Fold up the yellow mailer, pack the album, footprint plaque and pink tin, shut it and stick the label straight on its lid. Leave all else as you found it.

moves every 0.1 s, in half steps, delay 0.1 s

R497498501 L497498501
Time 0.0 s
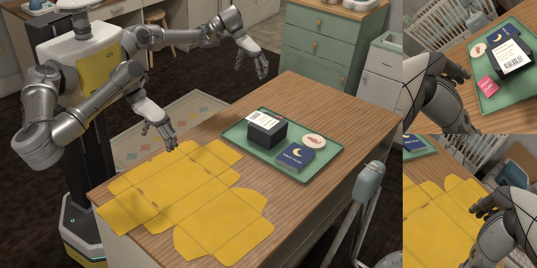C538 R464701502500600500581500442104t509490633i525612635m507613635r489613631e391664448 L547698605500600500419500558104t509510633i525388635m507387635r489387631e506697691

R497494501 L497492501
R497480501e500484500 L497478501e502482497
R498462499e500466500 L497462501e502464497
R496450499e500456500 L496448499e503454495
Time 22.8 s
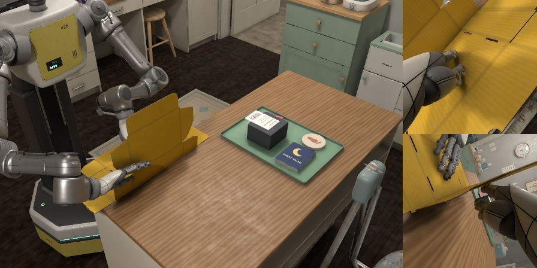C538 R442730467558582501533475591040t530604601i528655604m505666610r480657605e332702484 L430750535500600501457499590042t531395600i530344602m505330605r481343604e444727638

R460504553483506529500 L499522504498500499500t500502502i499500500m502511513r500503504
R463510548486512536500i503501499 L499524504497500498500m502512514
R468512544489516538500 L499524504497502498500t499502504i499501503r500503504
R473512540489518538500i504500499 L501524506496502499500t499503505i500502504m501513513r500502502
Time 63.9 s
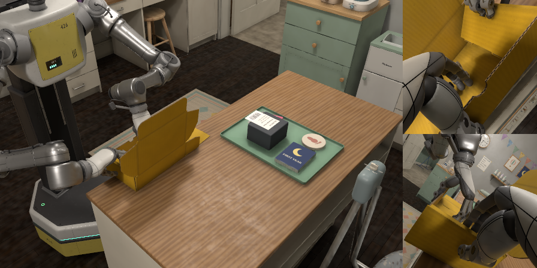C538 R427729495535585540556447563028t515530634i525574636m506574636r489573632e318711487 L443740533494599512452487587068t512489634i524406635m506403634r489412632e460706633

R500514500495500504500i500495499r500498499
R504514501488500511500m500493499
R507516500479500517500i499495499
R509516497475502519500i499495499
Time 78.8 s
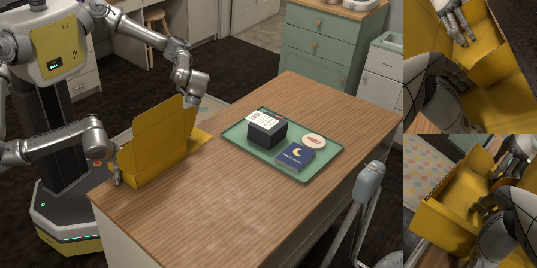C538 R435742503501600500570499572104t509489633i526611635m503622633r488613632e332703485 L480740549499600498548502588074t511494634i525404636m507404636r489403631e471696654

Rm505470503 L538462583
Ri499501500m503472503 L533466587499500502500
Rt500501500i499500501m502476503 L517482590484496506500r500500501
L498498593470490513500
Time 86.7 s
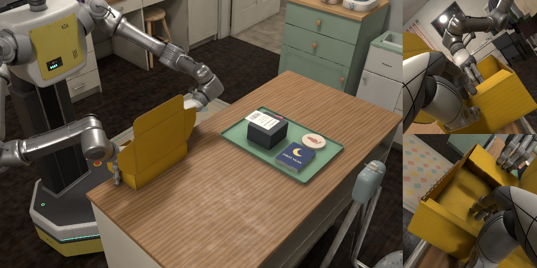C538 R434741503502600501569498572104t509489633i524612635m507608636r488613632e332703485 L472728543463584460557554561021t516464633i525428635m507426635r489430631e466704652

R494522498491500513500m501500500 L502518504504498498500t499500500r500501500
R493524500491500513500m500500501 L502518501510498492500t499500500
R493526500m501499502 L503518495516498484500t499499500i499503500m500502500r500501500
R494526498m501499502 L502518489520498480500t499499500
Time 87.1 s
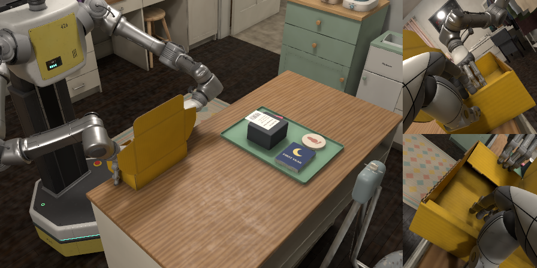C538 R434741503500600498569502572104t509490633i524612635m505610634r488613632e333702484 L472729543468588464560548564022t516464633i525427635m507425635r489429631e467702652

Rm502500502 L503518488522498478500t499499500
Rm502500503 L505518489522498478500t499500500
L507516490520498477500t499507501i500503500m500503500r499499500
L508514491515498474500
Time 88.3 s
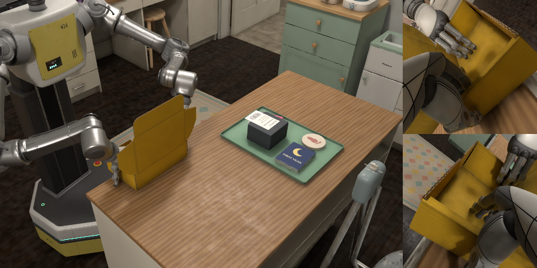C538 R434741502501600499569500572104t509490633i524612635m507612635r488613632e332703484 L476735535530592473568500574025t515470634i525429635m506430635r488427632e469698650

L494524501473500472500m500502500r500501500
Rm500502502 L496520502476500475500t500497500i500501500m500504500r500505500
L498514506479500477500t501496500i501500500m500505500r500506500
Rm500503502 L499510509482500481500t500499500i500501500m501500500r500506500
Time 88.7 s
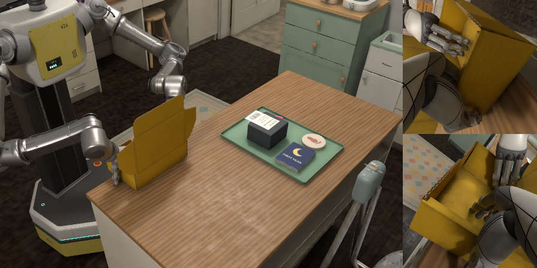C538 R434741502501600499569500572104t509490633i524612635m507612636r488613632e332703484 L475738534546579458568500574023t515470634i525429635m506432636r488431632e464708658

L501510510484500484500t501487496i499509498m500504498r500504500
L502508508489500488500t502475491i498516495m500508496
Rm500503502 L504504505t503468487i498520493m499511495
L506502506t503470488i498520493
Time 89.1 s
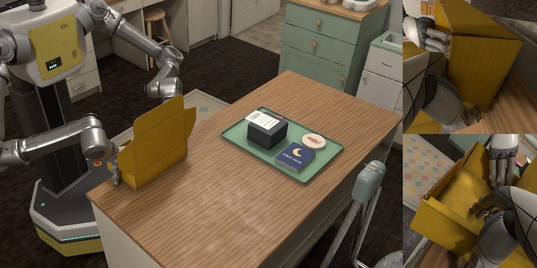C538 R434741502501600499569500572104t509490633i524612635m507612636r488613632e332703484 L475738535552571452568500574020t516467633i525429635m506432635r488435632e462712661

L506500506t503470488i498521493r500501500
L506498506t502472489m500511496
Rm500504501 L504496505t502472489m500511496r500502500
L502494504t502473489i498516494m500510496r500503500
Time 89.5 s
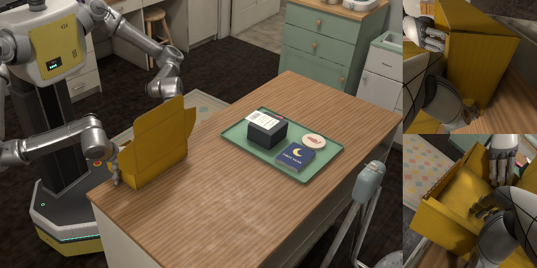C538 R434741502501600499569500572104t509490633i524612635m507611636r488613632e332703484 L476739535552571452568500574008t517461632i524437634m506437634r488436632e462712662

L498492503t501475489m500508497r500504500
Rm499505501 Lt501475489i498513495m500509496
Lt501475489m500510496r501506497
Rm499505502 Lt501474488r501507497
Lt501473488i499514495
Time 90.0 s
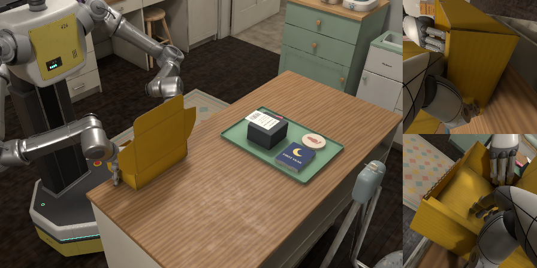C538 R434741502501600499569500572104t509490633i524612635m507612635r488613632e332703484 L477738536552571453568499574004t517460633i524440634m507439634r489439632e462712663

Rm499505502 Lt501473488m499510496r500505498
Lt501473488
L499498502t501473488
L499504502t500472488i497513495
L499510502t500472488
Rm499506501 L499514502t500472488i498512495
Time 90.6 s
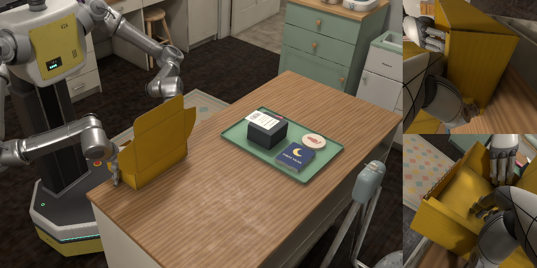C538 R434741502501600499569500572104t509490633i524612635m507612635r488613632e332703484 L476738536552571452568500573004t517460633i524440634m506440634r489440631e462712663

L502520501t500472487m500509496
L502524501t500472487
L502530501t500472487
L502532501t503471486i498513494m499508496
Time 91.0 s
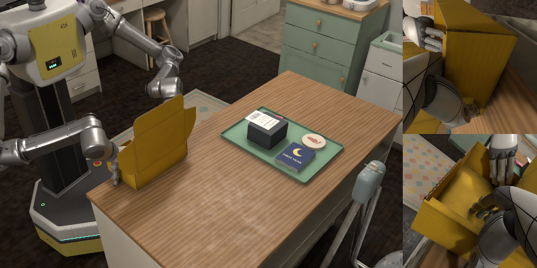C538 R433741502501600499569500572104t509490633i524612635m506613635r488613632e332703484 L476739536553570451568500573004t517460633i524441634m507440634r489440631e461713663

L501532503t503471486
Lt503471487
Rm501506501 Lt503470487m500507497
Lt503470487
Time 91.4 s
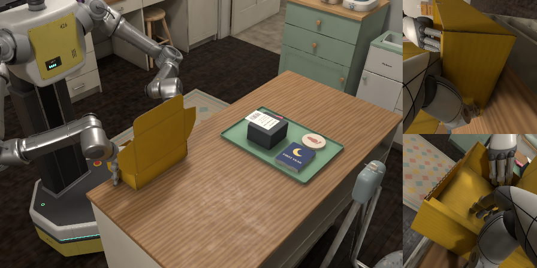C538 R433741502501600499569500572104t509490633i524612635m506613635r488613632e333703484 L476739536553569451568500573004t517461633i524442633m506441634r489441631e461713663

Lt503471487
R499514504 L503522502t503472488i498511495
R501500506 L502514504t503473489i499510496m500506498
R503484507493500510500 L501506503t503474489r500503499
R503472509494502508500 L501498503t503474489
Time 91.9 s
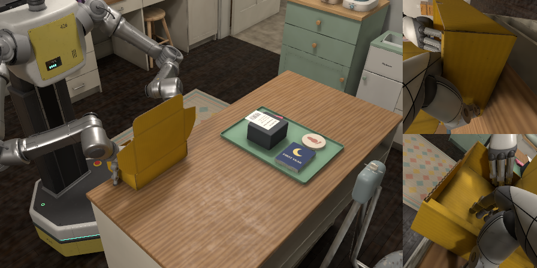C538 R433741502499600498569502572104t509490633i524612635m506614636r488613632e333702484 L476739536553570452568500573004t517461633i524441633m506441634r489441631e461713663

R506466492m500498499 L505496489502498501500t503475490
R510472466497498501500m500495499 L509498468500496500500t502475490m500507497
R514478450 L511498454500496500500t503475490
R517482446500498500500 L512498453500496500500t503476490r500504498
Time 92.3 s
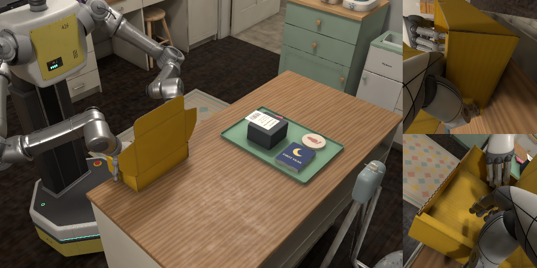C538 R435736499496600496569506572104t509490633i524612635m507615636r488613631e336698483 L478739532553571453567500574004t517461633i525441634m506440635r489440631e462712659

R512486464500498500500m500499500 L508498469t502479492i498510496m499506497
R503492488 L501498488t503476490i498511495m499507496
L499498502t503477490r500503499
Lt502484494i499507497m500504498r500502499
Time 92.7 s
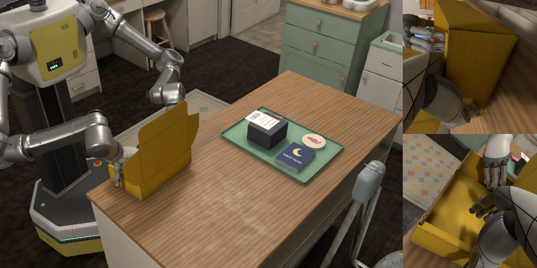C538 R438733491496600497568505573104t509490633i524612635m507613635r488613631e339695482 L480739525553571454566499575004t517460633i525440634m506440634r489440631e462711652

Lt502484494
Lt502484494
Lt502484494m500505498
L497498505t502484495i498508497
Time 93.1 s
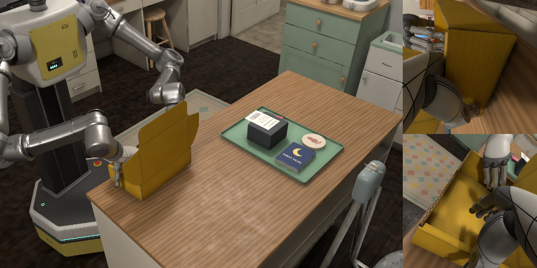C538 R438733491496600496568505573104t509490633i524612635m507613635r488613631e339695482 L480739525553571454566499575005t517460633i525440634m506440634r489440631e462711652

hold
hold
hold
B501501500
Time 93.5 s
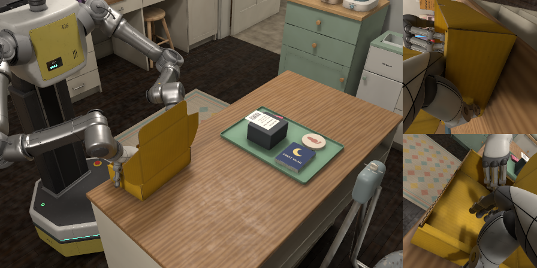C538 R438733491496600496568505573104t509490633i524612635m507613635r488613631e339695482 L480738526553571454566499575005t517460634i524440634m507440635r489440631e462711652

B507505499
B517513497
B527520495
Lt502482493i499509496m499506497 B535527493
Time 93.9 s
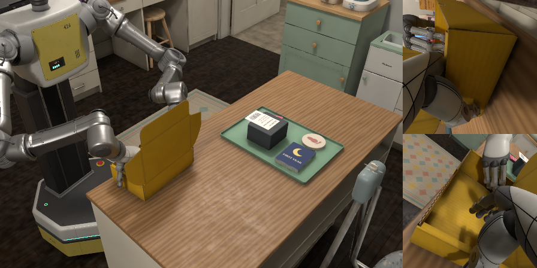C538 R442733491497600496569505572104t509490633i524612635m507613635r488613631e343695482 L484738525553571454566499575005t517460634i524440634m507440635r489440631e466711652

Lt503479492i499511496m499507497 B542532492
R498498503 Lt502484494i499509497m500506498 B546535491
Lt502484494i499508497r500502499 B548536491
Lt502484494 B547535491
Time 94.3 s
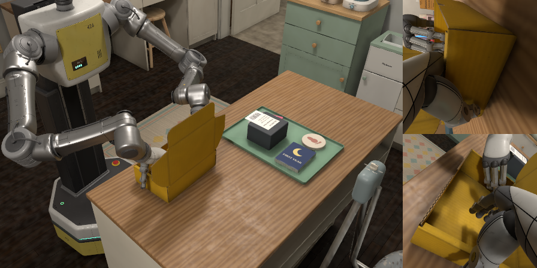C538 R463733489496600496571505571104t509490633i524612635m507613635r488613631e361695483 L506739522552571452568499573004t517460634i524440634m506440635r489440631e488711650

Lt502484494 B543532491
B537527493
B529522495
B519515496
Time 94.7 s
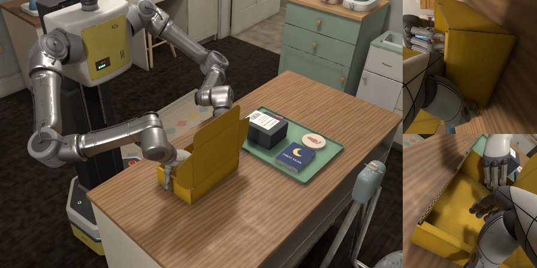C538 R481733487496600496572506569104t509490633i524612635m507613635r488613631e380695483 L525739519551571451570500572004t517460634i524440634m507440635r489440631e512711646

B509507498
hold
hold
hold
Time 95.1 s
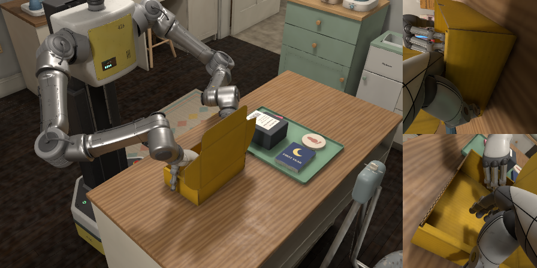C538 R484733486496600496573505569104t509490633i524612635m507613635r488613631e385695483 L528738518551571451570499571005t517460634i524440634m507440635r489440631e518711646

hold
hold
hold
hold
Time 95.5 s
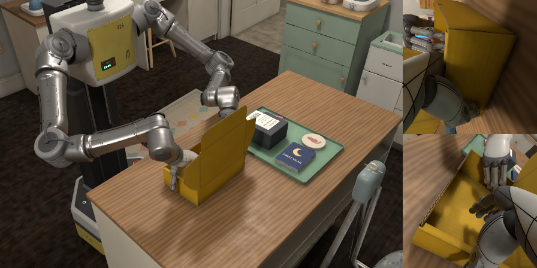C538 R485733486496600496573505569104t509490633i524612635m507613635r488613631e386695483 L529739518551571451570500571004t517460634i524440634m507440635r489440631e518711645

hold
hold
R499460502 L500500500500498500500
R497420501t501505501i501496501m500498500r500499500 L501502498499496502500t502488496i499506498m499505498r500501500
R489406495498496496500t501508501i501492501m500495500r500495500 L500502500t501496499i500502499m500502499
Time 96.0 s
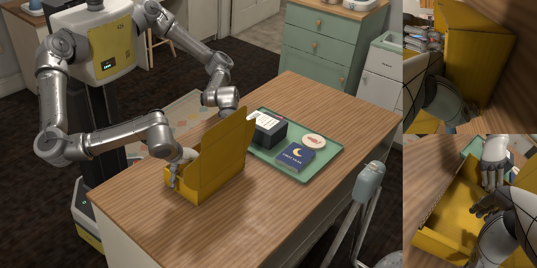C538 R485728486496600496573505569104t509490633i524612635m507613635r488613631e386693482 L529739517551571451569500572005t517461634i524440634m507440635r489440631e518711645

R479418488497490491500t502511501i500489501m500491500r500492500 L499502502498498499500t500501500i500499500m500499500r500499500
R470442480493476481500t502510500i500489500m500490500r500490500
R463466476491464470500t502510500i500490500m500489500r500490500 L499498502t500499500
R457480474489458466500t502510500i500490500m500490500r500490500 L495478504t500499500
